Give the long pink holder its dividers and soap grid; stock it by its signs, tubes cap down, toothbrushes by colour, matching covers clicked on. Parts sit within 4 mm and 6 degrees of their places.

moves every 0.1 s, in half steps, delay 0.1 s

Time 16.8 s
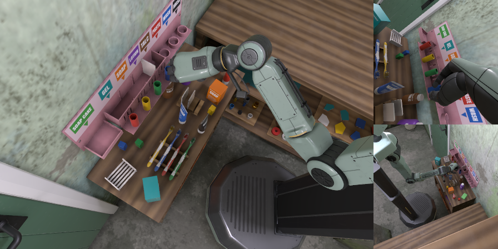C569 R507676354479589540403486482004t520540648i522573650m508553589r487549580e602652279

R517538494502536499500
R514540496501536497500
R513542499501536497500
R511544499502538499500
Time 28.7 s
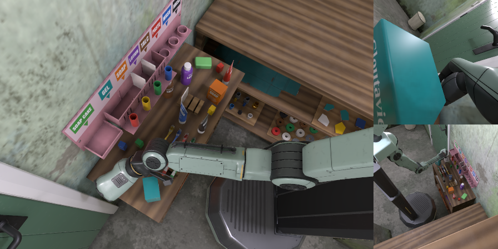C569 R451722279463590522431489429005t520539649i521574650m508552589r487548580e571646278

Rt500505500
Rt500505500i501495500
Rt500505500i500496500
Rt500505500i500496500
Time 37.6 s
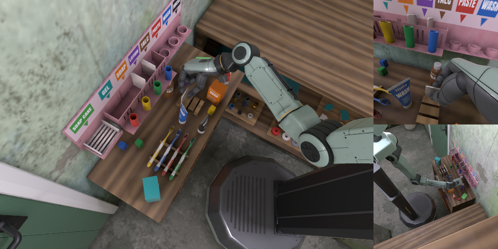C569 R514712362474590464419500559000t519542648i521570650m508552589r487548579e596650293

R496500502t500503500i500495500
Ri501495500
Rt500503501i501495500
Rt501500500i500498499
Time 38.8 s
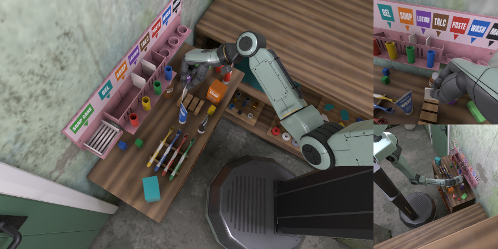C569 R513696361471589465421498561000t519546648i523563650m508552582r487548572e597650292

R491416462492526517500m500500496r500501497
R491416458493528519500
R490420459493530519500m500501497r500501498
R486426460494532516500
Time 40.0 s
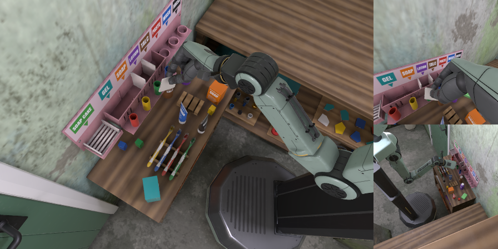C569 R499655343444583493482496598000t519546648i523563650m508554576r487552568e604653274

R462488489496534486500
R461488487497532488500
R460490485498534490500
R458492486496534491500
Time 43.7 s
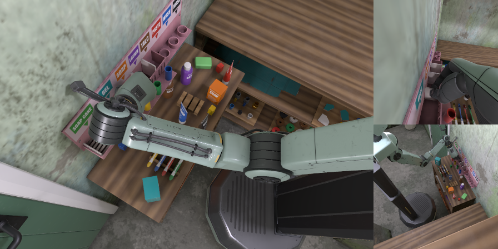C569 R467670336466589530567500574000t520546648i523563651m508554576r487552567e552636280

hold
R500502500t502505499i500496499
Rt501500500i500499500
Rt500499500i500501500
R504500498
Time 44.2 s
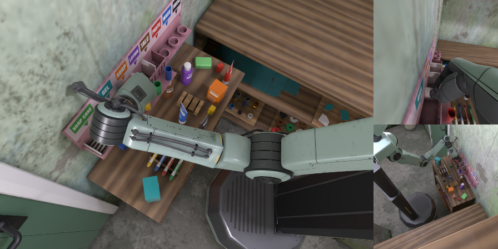C569 R467670336466589530567500574000t520544649i523564651m508554576r487552567e552636280

R517498485t500499500i500501500
R537496470t500504500i500499500
R563494460t500501499i500504500
R584494457503502501500t500496499i499510500
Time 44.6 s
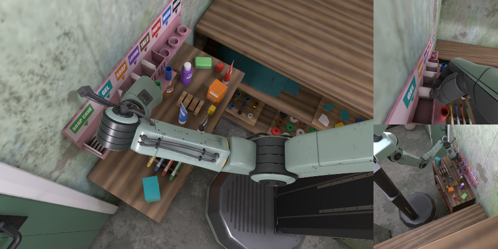C569 R475669331466589530567500574000t520545649i523564651m508554576r487552567e560641278

R596504464503504503500t499491500i498513499m500499506r500498505
R601518475503504503500t500488500i498512499m500498509r500496508
R601534484503504503500t500488501i498510500m500499505r500498509
R598544488506504504500t500489500i498510500m500500503r500499507
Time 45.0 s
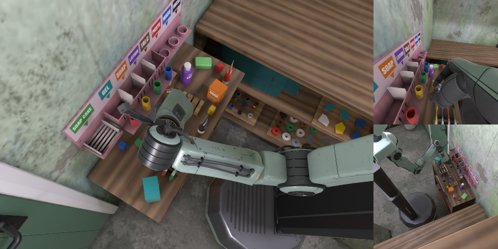C569 R496673325464587533569500573014t520532649i521579650m508552583r487548575e581649274

R597550490506506504500t500491500i499509500m500500503
R595552491504506505500i499506500r500500502
R589554492504504505500t500498500m500500503r500500501
R588558495506504504500m500500503r500500501
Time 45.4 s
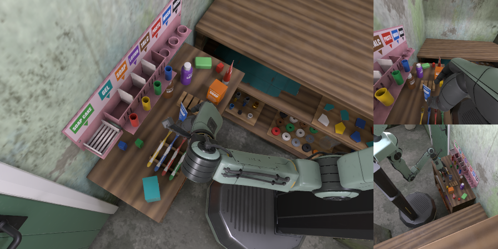C569 R515683323462585538571500571027t520524649i520587650m508552586r487548579e598652272

R583566499506506504500t500501500
R574570503504506505500m500501502
R546566509503504503500
R522556514503502501500
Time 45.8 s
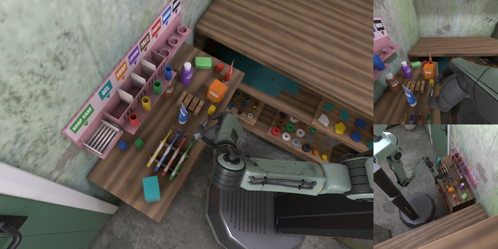C569 R532697323461582542573500568026t520525649i520588650m508552589r487548580e618652271

R507536510
R503518505500500500500
R501506502
hold
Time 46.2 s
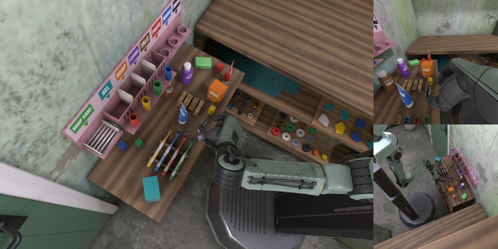C569 R533704326460581543574500568027t520525649i520588650m508553590r487548580e621652271

hold
hold
R494524505
R489546510
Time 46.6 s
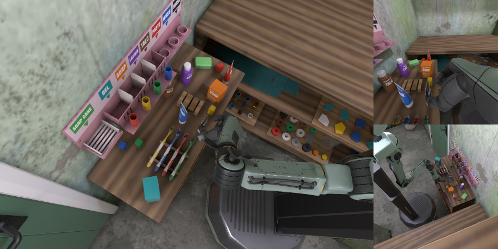C569 R533706326461581543574500568027t520525649i520588650m508553590r487548580e620652271

R488552512500502500500
R490550511
R491546509
R493536508t500501500i500498500
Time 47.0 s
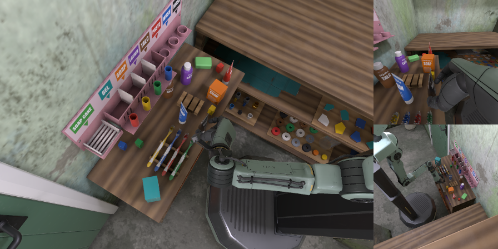C569 R530718328461581544574499567027t520525649i520588650m508553590r487548580e615652271

R494522505t499505500i500495500
R499510503i500495500
R500504500t500504500i501495500
R500504500t500504500i500495500
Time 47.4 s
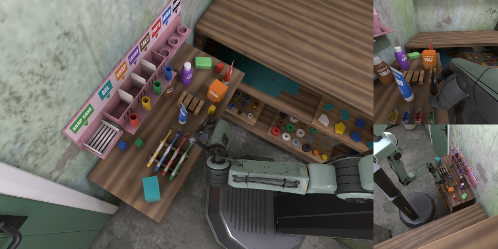C569 R530721329461581544574500567020t519529649i520583650m508553590r487548580e613653271

Ri500495500
Rt500504500i500495500
Rt500504500i501494500
Rt500502499i500497499
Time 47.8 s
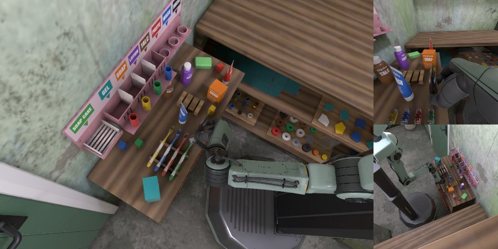C569 R530721329461581544574500567014t519532649i520578651m508553590r487548580e613653271

R500496500t501506498i501493498m500500498r500500498
R500470500t501511497i502490497m500499496r500500496
R498444505i502490497
R494432525t501511498i501489497m500500496r500500496
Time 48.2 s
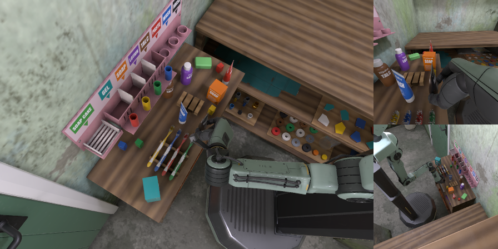C569 R529717329461581544574500567013t519533648i521577650m508552587r487548577e614653271

R490432549m500500496r500500497
R485436568500498500500m500500496r500500497
R482444581m500500496r500501497
R481446584
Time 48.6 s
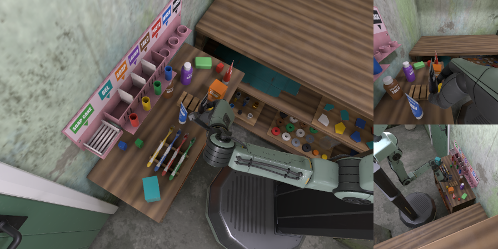C569 R527702341460582542573500568012t519534648i521576650m508552582r487548573e613653271

R481446584m500500496r500501497
R480446584503498501500
R480446584m500501497r500501498
R481446584
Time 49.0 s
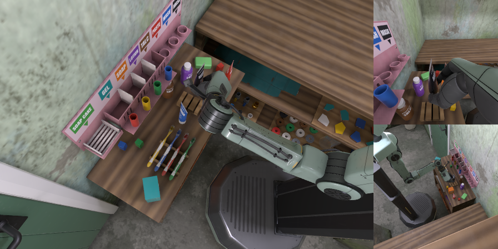C569 R523690360460581542573500569012t519534648i521576650m509552577r487550569e604653274

R481448584m500501499r500502498
R480448584502498499500
R480448586
R481452588
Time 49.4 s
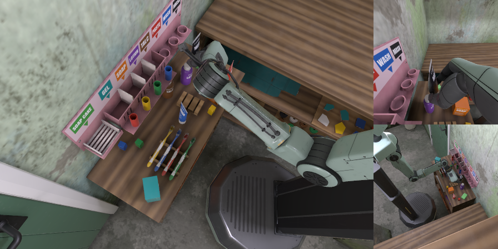C569 R518677381460581542572500570012t519534648i521576650m509554576r487552567e590650284

R481456588501500502500
R480466591
R478478590500498500500
R476494568
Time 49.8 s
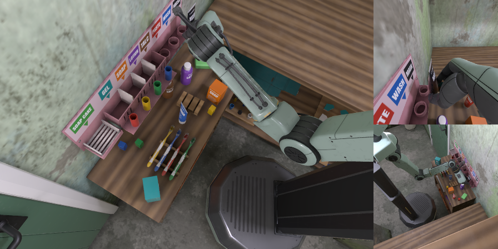C569 R514670399459581542572500570012t519534648i521576650m509554576r487552567e582647294

R475506542
R482510519503500501500
R490506507
R496504500
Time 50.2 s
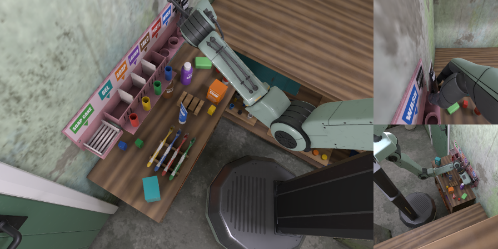C569 R510671408459581542571500570012t519534648i521576650m509554576r487552567e576643302

hold
hold
R500514500503498503500
R503526501506498504500
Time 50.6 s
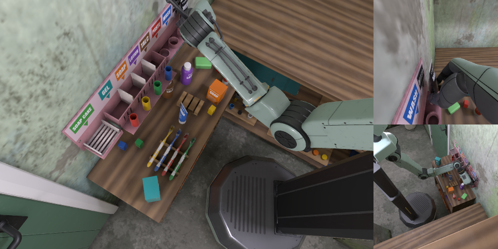C569 R509673408458580542571500571012t519534648i521576650m509554576r487552567e576643301

R504528500
R500524500
R500522500t502511498i501491498
R500520500
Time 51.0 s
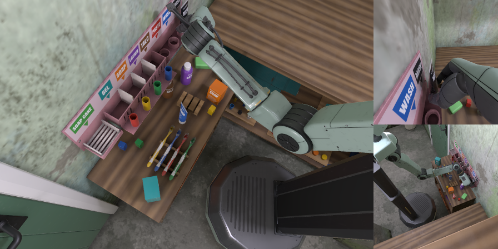C569 R510678408457579544570499571012t519534648i521576650m509554576r487552567e577644300

R500512500
hold
hold
hold
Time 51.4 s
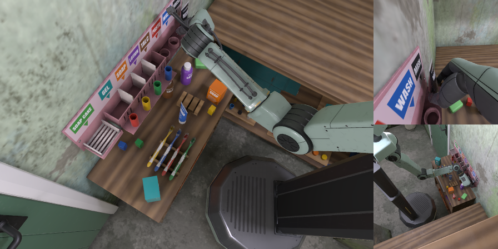C569 R510680408457579544570499571012t520534649i521577650m509554576r487552567e578644300

Rt501505499i501495499
Rt499500500i500499500
Rt500499500i500501500
hold
Rt500499500i500501500
Ri500501500
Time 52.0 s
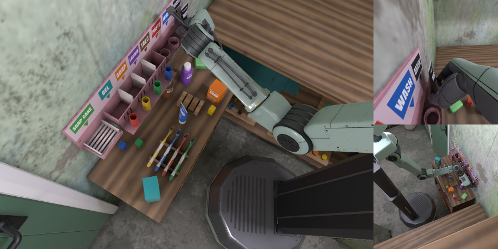C569 R510680408457579544570499571015t520533649i520579650m509554576r487552567e578644300

Rt500495500i499505500m500500501r500500501
Rt500493500i499506500m500499506r500498505
Rt500495500m500500507r500499506
Rt500498500m499500507r500499506
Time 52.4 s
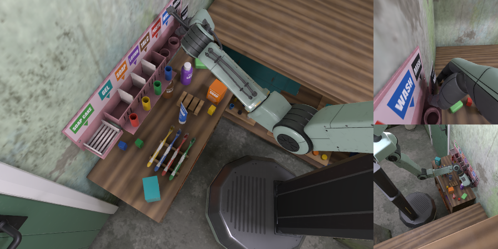C569 R510680408457579544570499571021t520528649i520583650m509553578r487551569e578644300

Rm499500506r500499506
Rm500498505r500498505
R508498490t500501500m500499504r500499504
R524498476m500500503
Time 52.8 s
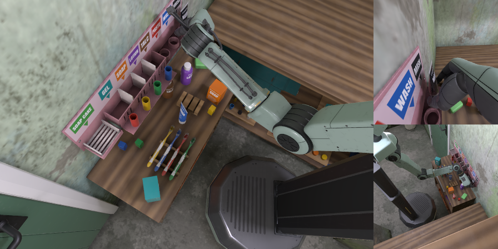C569 R510680408457579544570499571024t519526649i520586650m508552587r487549577e578644300

R535500457503498501500
R543506440504498505500m500501501
R540518424508494507500
R524532414511490510500
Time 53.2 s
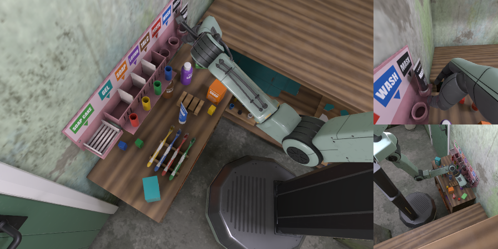C569 R517680399456578544570499572023t520527649i520586650m508552590r487549579e586648292

R504542410515486513500
R485546410514484516500
R473544413512480516500
R464542417510478517500
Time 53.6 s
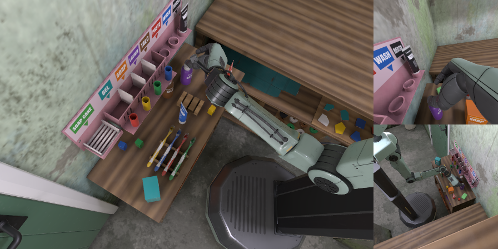C569 R518688380444569547563498578023t520527649i520586650m508552590r487549579e602652276

R459536431508480516500
R457528454504484514500
R463518477502488508500
R476510491500494504500
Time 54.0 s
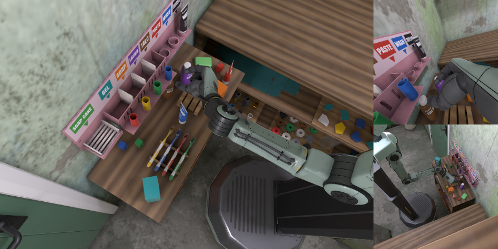C569 R508696364430558541550499586023t520527649i520586650m508552590r487549579e608653272

R489504496
hold
hold
R502500499
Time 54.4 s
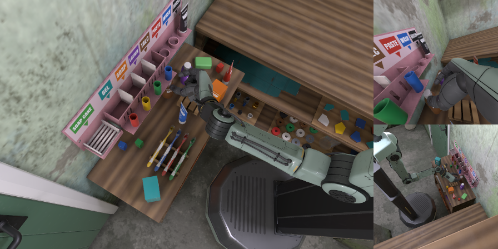C569 R505697363428557540549500587023t520527649i520586650m508552590r487549579e608653272

hold
R491508504
R475520514499498498500
R466528518
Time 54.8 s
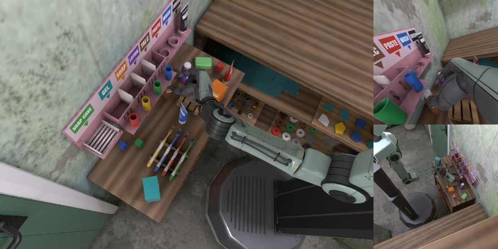C569 R505697364428557540549500587023t520527649i520586650m508552590r487549579e607653272

R468526517
R479518512t500504500i501494500
R489508505t500505500i501493500
R495502503t500505500i501493500
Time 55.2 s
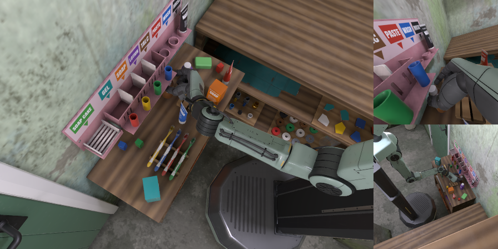C569 R498703367429558539548500588022t520528649i520584651m508552590r487549579e600652276

R498504501t500505500i501493500
R498502501t500504500i501493500
Rt500505500i501493500
Rt500505499i500494498m500500499
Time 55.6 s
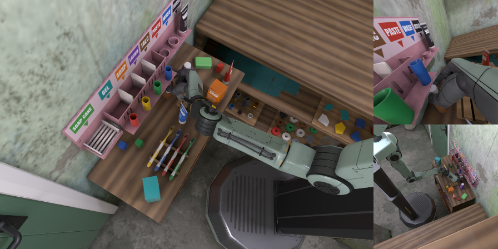C569 R497704367429558539548500588012t520533649i521576651m508552590r487549579e599652277

R500500500t501514496i502486495m500500496r500500497
Rt502522493i503479492
R509488496t502523493i504478492m500500496r500500496
R525464486t502524492i504476491m500500496r500500497
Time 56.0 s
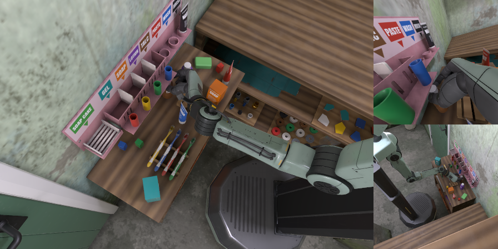C569 R498704367429558539548500588010t520535649i521574650m508553587r487549577e599652277

R541446474m500500496r500500497
R552436465498500501500m500500496r500500497
R557432461497498503500m500500496r500501497
R556426459498496505500m500500496r500501497
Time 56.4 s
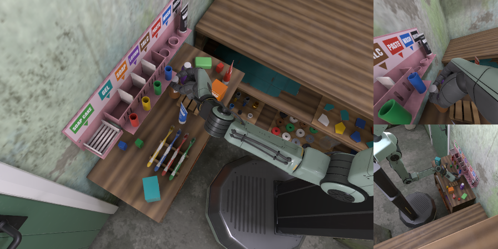C569 R506693362429558539548501587009t519535649i521574650m508553582r487549573e609653271

R548418460493496510500
R535412466486494513500m500501497r500501497
R511414482480492514500
R481424502474490514500
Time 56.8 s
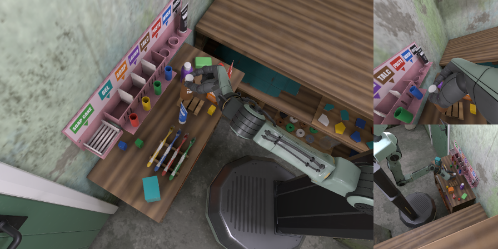C569 R516675353424556533545510589009t519535648i521574650m508553577r487550569e622651264

R464422517479484512500
R467412524493476503500
R476410524505472496500
R486416522515472491500
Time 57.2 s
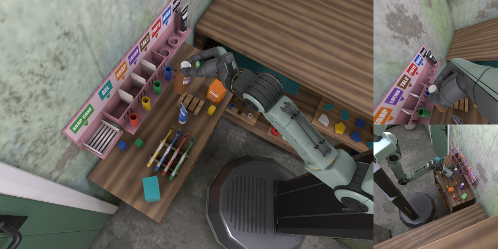C569 R510657355417554515533524591010t519535648i521574650m508554576r487551568e614652267

R482428524522472490500
R466440531523472492500
R443456538520472495500
R420476541516472501500
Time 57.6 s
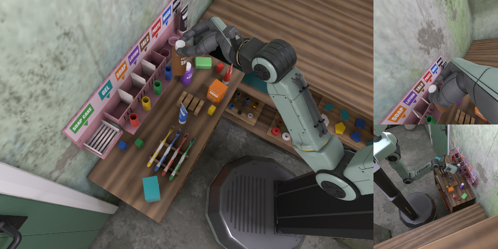C569 R504640361419559504510507599010t519535648i521574650m508554576r487551568e600652279

R418494538511478504500
R438506529506488504500
R464512517503496503500
R482510508
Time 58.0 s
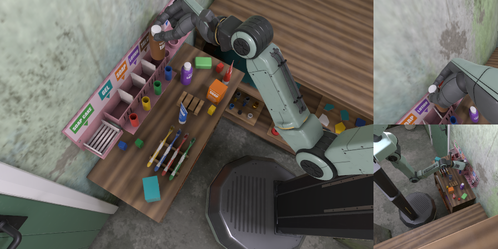C569 R489639368418558497496501600010t519535648i521574650m508554576r487551568e593651286

R493506503
hold
R500502500500500500500t504523493i504477492r499501499
hold
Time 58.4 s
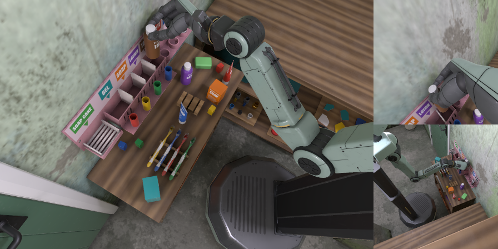C569 R486640369418557497496500600010t519535648i521574650m508554576r487551568e592650287

R502500499
hold
hold
R502500499
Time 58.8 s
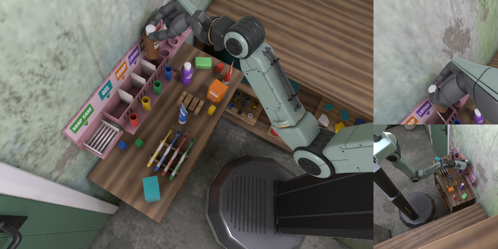C569 R487640369418557497496500600010t520535649i521574650m508554576r486552567e592650287

hold
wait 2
R502506504498502501500
R501512506496504502500
R500518504
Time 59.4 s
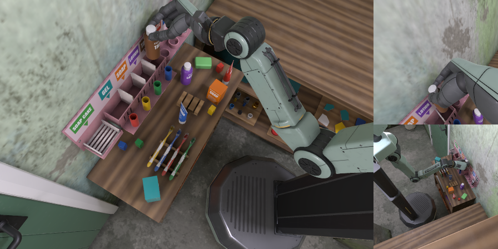C569 R487641369418557497497501600010t520535649i521574650m508554576r486552567e592650287

R500526500
R500542500
R500556500
R502562499
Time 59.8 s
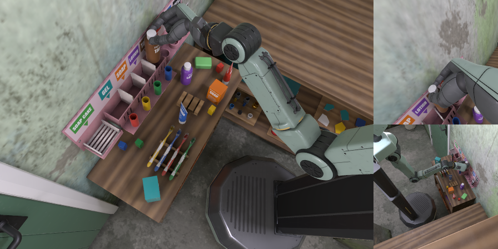C569 R487647370418557497498502600010t520535649i521574650m508554576r486552567e594651285

R502560499
R500544500
R502530499
R502514499
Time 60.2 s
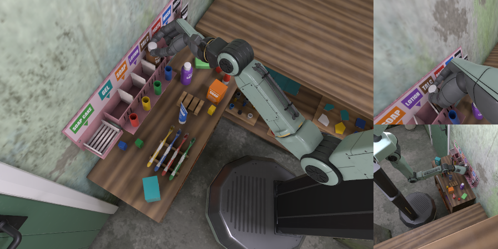C569 R487660370418557497498502600010t520535649i521574650m508554576r486552567e597652283

hold
R500500500
hold
Rt503518495i503482494
Rt501506499i501494499
Rt500499500i500501500
hold
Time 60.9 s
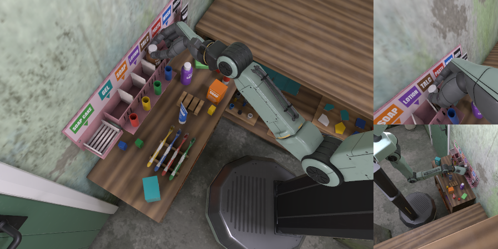C569 R487662370418557497498502600011t520534649i521575651m508554576r486552567e597652282

Ri500501500
Rt500500499
Rt500498500i499503500
Rt500494500i499508499m500499503r500499504
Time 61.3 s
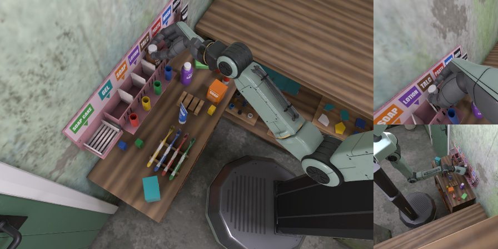C569 R487662370418557497498502600014t520532648i521577651m508554576r486552567e597652282

Ri499507499m500497505r501497507
Rt499498500i499504500m500499508r501497508
R504500500t500501500m500500507r500499507
R524498500i500499500m500500504r500500505
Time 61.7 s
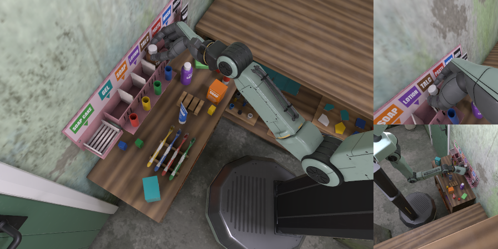C569 R487662370418557497498502600021t520528649i520584650m508552583r487548575e597652282

R545496506499498498500t500499500i500501500m500500503r500500503
R554482530498496490500t500496500i500503500m500500503r500500502
R555474556493492481500
R560488567492486477500t500498500m499501502
